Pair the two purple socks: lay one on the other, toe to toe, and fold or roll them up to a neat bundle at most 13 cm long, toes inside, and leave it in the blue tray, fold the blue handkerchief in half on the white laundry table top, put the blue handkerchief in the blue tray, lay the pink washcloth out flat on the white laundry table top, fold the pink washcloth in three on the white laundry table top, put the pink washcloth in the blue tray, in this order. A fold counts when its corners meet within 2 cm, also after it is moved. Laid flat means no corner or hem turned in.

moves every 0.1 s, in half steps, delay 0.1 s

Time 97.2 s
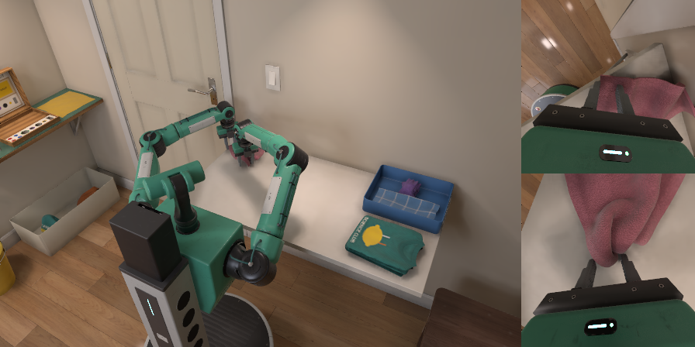C539 R468789630495599516595500530047e515719540 L446793669503600501594497533030e367749619

R500498500 L502502499
R498498501500500500487 L504502500500500500490
R499498503 L507502501
R501500502500500500490 L510502502
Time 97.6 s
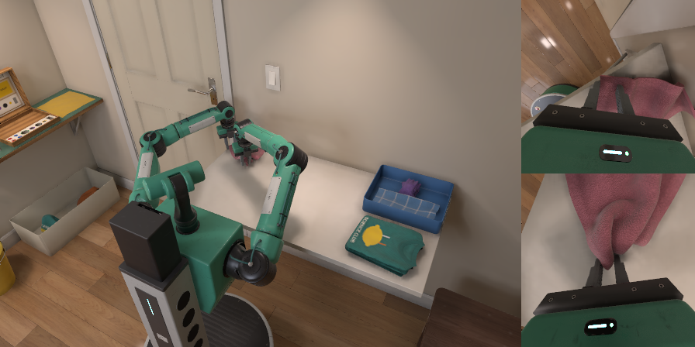C539 R468789630495599516595500530021e515719541 L447793669503600501594497533020e368749619

R500500500500500500490 L510502502500500500490
R498498501500500500494 L509502500500500500490
R499498503500500500494 L506502499500500500495
R501498502502500499494 L507502501500500500495
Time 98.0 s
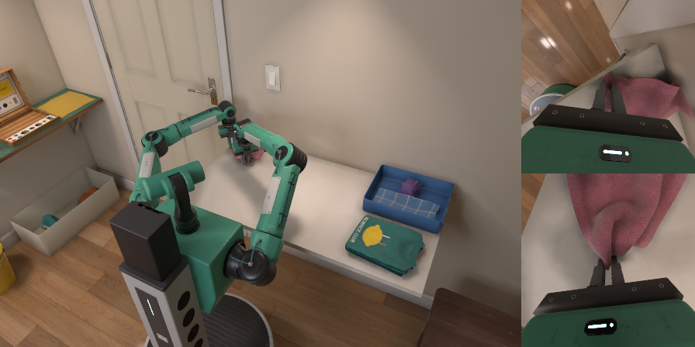C539 R467789631495599516595500530004e514720541 L448793670503600501594497533005e369749619

R501498502 L506502499
R502494499 L505500497
R504482491 L506484490
R507466483 L506464481500500500490
